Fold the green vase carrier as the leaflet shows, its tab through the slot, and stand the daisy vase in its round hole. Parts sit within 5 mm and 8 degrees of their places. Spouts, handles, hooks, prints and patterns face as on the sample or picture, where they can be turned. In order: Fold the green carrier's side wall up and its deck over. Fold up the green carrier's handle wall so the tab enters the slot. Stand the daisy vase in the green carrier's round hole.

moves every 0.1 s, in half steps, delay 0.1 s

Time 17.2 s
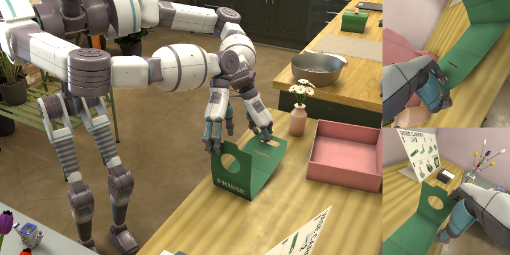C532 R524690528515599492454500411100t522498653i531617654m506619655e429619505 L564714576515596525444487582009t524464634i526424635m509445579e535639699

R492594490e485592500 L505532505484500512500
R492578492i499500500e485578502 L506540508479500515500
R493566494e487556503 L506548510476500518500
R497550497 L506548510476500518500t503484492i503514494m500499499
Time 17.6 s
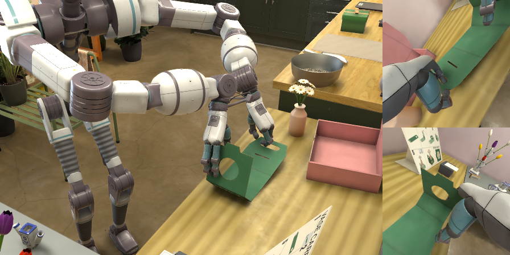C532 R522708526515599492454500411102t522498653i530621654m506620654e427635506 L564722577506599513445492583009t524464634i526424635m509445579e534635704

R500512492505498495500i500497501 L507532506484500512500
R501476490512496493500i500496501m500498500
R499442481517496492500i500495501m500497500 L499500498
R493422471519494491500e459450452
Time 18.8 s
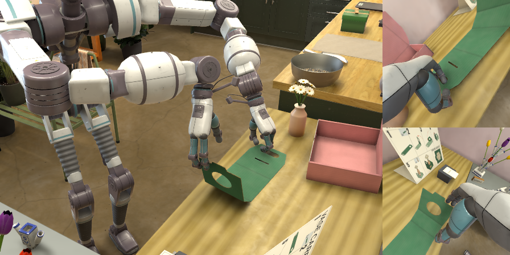C532 R512681507524597510459520411101t522498653i530618655m506619654e404614485 L565727578499600504445496583009t525464633i528424636m509444578e534633706

R464494451
R485498479
R500500500500500500500
hold
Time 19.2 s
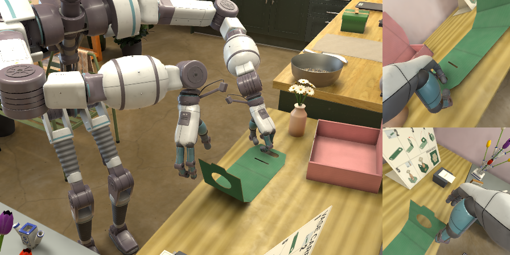C532 R504679496525596513459522412101t522498653i530618655m506619654e393613480 L565727578499600504445496583009t525464633i528424636m509444578e534633705

hold
hold
hold
L498500499
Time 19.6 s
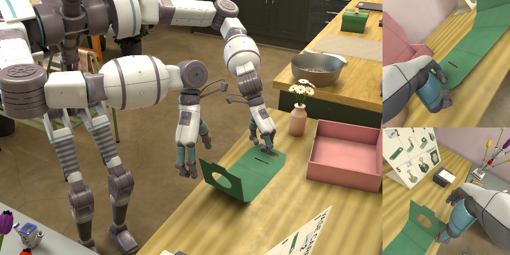C532 R504679496525596512459522412101t522498653i530618655m506619654e394613480 L565727578499600504445496583009t525464633i528424636m509444578e534633705

hold
L500500500
hold
hold
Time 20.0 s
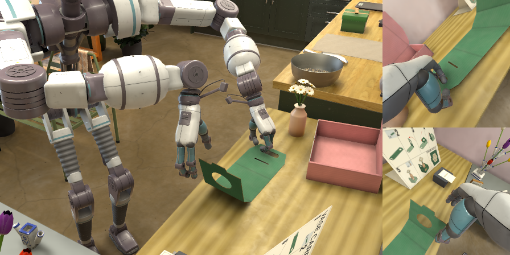C532 R504679496525596512459522412101t522498653i530618655m506619654e394613480 L565727578499600504445496583009t525464633i528424636m509444578e534633705

R478510467t500497500i500503500m500502500 L500502500499500498500
R459524437 L500506500497500497500
R456546434500498500500i500502500 L496508499495500495500
R466560451 L496506499495500495500
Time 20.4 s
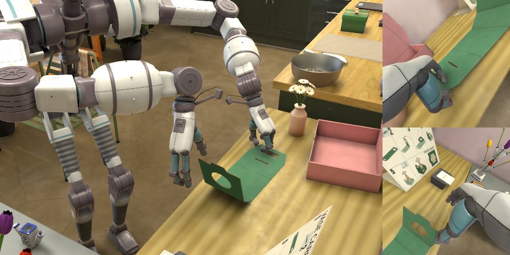C532 R498684487524596513459522411106t522495653i530621655m506621654e386615476 L565728578502600502445499583009t525464633i528424636m509444578e533633706

R484562477 L500506500497500495500
R501548498 L501508502497500497500
R515530521502500499500
R527510536505500497500
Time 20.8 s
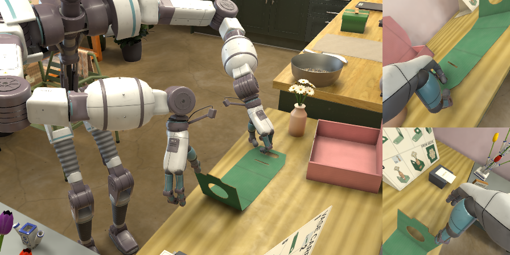C532 R496694484524596513460522411106t521495653i530621655m506621654e383620476 L565730578504600500445502583009t525464633i528424636m509444578e533633707

R538498550507500496500
R546496560507500496500
R552498566509500496500
R554500569509502496500
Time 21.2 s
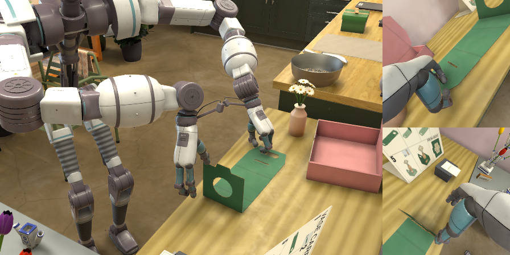C532 R505694496527594519461529413106t521495653i530621655m506621654e390622479 L565729578504600500445502583009t525464633i528424636m509444578e533633707

R550508566512502495500
R549516563512500493500
R548524561515500492500t500501500
R548534561515500492500 L499498498501500498500
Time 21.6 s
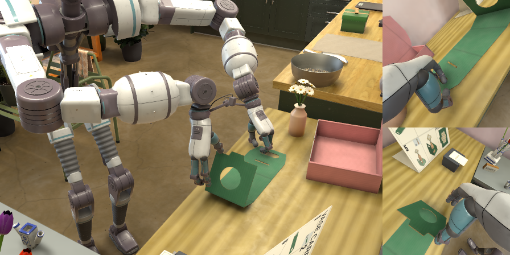C532 R516696510531591527462538416107t521494653i530621655m506621654e400626484 L565730578504600500445502583009t525464633i528424636m509444578e533633707

R545542556515500492500 L499484496511500491500
R542550551514500494500 L497468495523500484500
R536552543512500495500t500502500 L496458493529500479500
R531554538507500496500 L491458489529500479500
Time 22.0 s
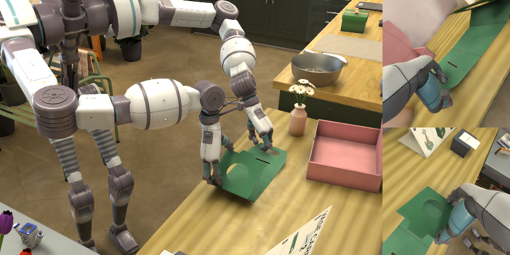C532 R525704522535586536463548421108t521495653i530621655m506624653e407634490 L565725578513599510445498583009t525464633i528424637m509444578e533635705

R524554534503500497500t500500499 L488462484529500479500
R514540516498500499500t500499500m500498501 L490462485531500479500e509548451
R505518505 L488460482531500479500e510550441
R499508502 L485462479531500477500e510556432
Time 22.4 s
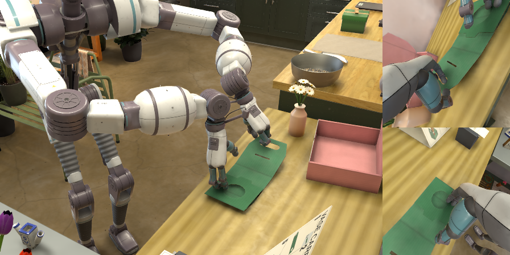C532 R530714528535586537464549421105t521495653i530621655m506620654e412640495 L564716576527592530444490582009t525464634i528424636m509444578e535644697

L481464478534500476500e508560424
R501500498 L482466476533500478500
Rm500501500 L488480482520500487500
Rm500501500 L495496495510500494500
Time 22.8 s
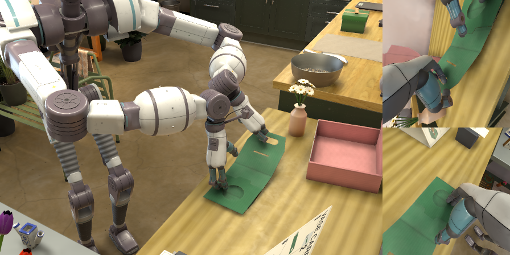C532 R529714528535586537464549421105t521495653i530621655m506620655e412640495 L561708572540579547442482579009t525464634i528424636m509444578e536654683

hold
Rm500502500
hold
hold
hold
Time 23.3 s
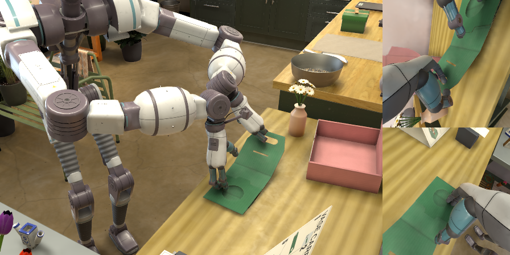C532 R529714528536586537464549421106t521495653i530621655m506620655e412640495 L560707572541577549442481579009t525464634i528425636m509444578e537656681

R501502498 L502502501
Rm500502500
hold
R500502500
hold
R500496500m500503499 L505508505496500505500
R499486498 L511522513486500513500
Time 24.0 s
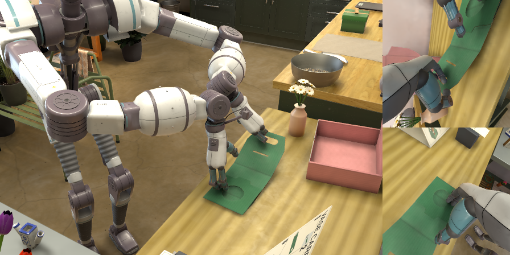C532 R529714528536586537464549421106t521495653i530621655m506620655e412640495 L561708572541577549442481579009t525464634i528425636m509444578e537656681

R497472497 L515532521478500519500
R497458497m500501500 L515534523474500520500
R494444492496500501500 L513534520471500521500
R485430486488500505500 L510536515471500521500
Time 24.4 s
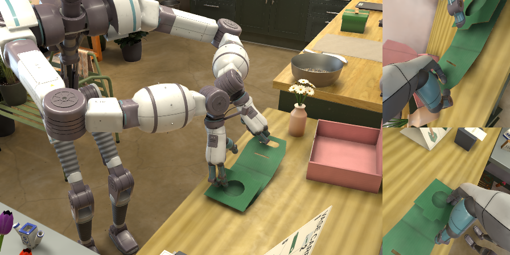C532 R529709527536586537464549421107t521495653i530621655m506623654e411638493 L563714575532587537443486581009t525464634i528425636m509444578e535650691

R479424480481500509500m500499501 L511538513471500521500
R476424475476500510500m500498501 L509540513471500523500
R471430469476500512500 L507538512471500521500
R467436462478500511500m500499500 L506534510474500518500
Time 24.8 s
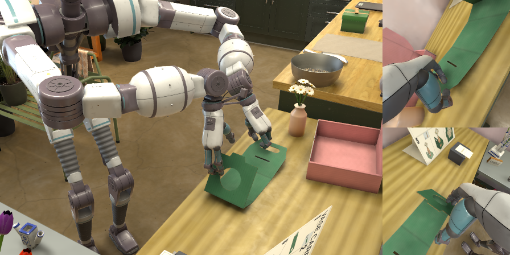C532 R525693522532591526462537416106t521495653i530621655m506622655e412626491 L565722577517597518445494583009t525464634i528424636m509444578e534640702

R463448453483500510500 L503530505477500515500
R458460443488500507500 L501522502482500512500
R455474438493500504500 L500514500489500509500
R450488432
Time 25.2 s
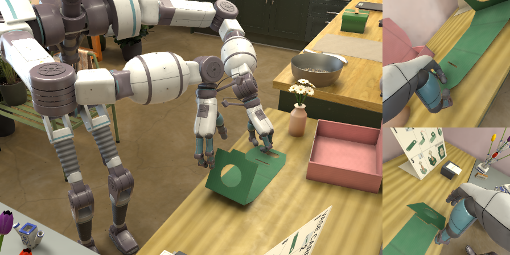C532 R517682512526596514460523412106t521495653i530621655m506621655e408615487 L565729578506600503445501583009t525464633i528424636m509444578e533635706

R460498448
R480500474 L500500500
hold
hold
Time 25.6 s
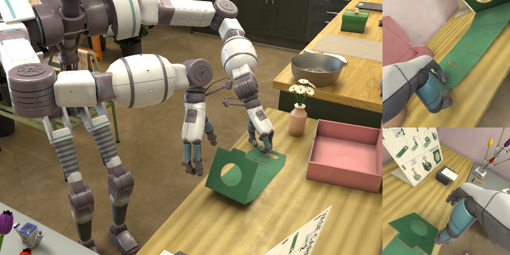C532 R508680501525596512459522411106t521495653i530621655m506621655e399614482 L565730578505600501445502583009t525464633i528424636m509444578e533634707

R502500501
hold
hold
hold
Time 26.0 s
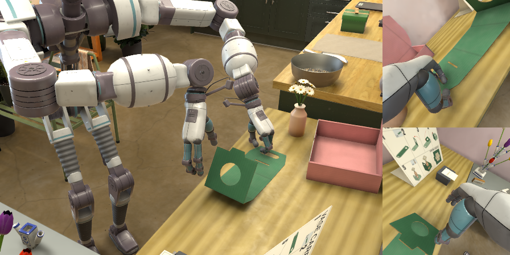C532 R509680502525596512459522411106t521495653i530621655m506621655e399614482 L565730578504600501445502583009t525464633i528424636m509444578e533634707

R500498500 L500500500
hold
hold
hold
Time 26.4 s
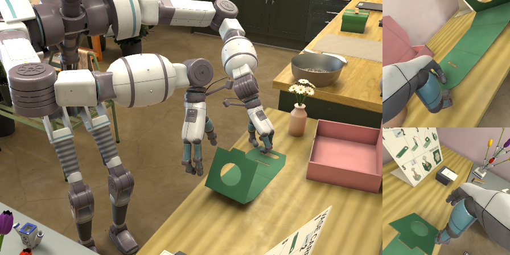C532 R509680502525596512459522411106t521495653i530621655m506621655e399613482 L565730578504600501445502583009t525464633i528424636m509444578e533634707

R514504516498498501500
R532510536495498503500
R548520552493498504500
R552530554490498506500
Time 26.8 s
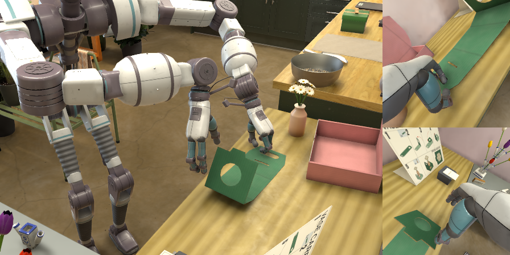C532 R514682508523597510460519410106t521495653i530621655m506621655e407614487 L565730578505600501445502583009t525464633i528424636m509444578e533634707

R531544531485498508500
R501554498481500507500
R471538463486500505500 L498498499
R453514437
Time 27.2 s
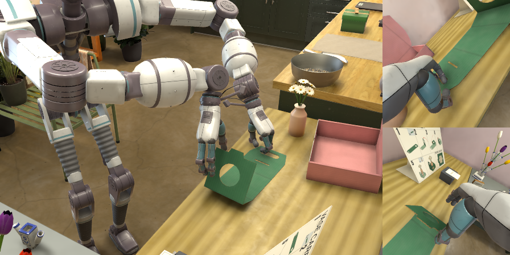C532 R517691510518598500460507409106t521495653i530621655m506621655e415616492 L565730578504600501445502583009t525464633i528424636m509444578e533634707

R446502425
R445508427
R449514428502502499500
R449522430
